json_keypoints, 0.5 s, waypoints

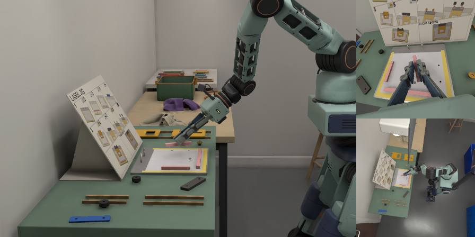R 543 28 75, 75 21 -63, 27 -96 1, 11. Base. Camera 424 1607 514, 8 -97 -23, -100 -7 -2
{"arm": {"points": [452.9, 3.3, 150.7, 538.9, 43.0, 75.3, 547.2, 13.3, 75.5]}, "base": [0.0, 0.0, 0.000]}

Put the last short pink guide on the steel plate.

{"arm": {"points": [450.1, -46.9, 124.3, 543.4, -36.9, 48.9, 543.5, -57.0, 49.1]}, "base": [0.0, 0.1, 0.000]}
